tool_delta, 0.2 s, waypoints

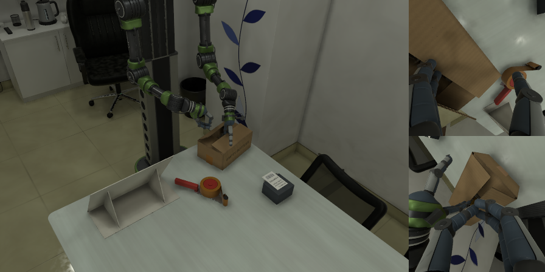R 49 1134 1520, 51 86 9, -86 51 -6, 0, tips 0 -6 144, 12 5 145, -12 4 146. L 164 1212 1514, 2 97 -23, 7 -23 -97, 126, tips 0 75 145, 12 -78 145, -12 -74 147. Base. Camera 2131, 1 62 78, 100 -2 0

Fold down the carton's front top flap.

R500500499500500500500t500501499i500500500m500499500 L500499502499500501500t500500500i500503501m500504501 B500500500
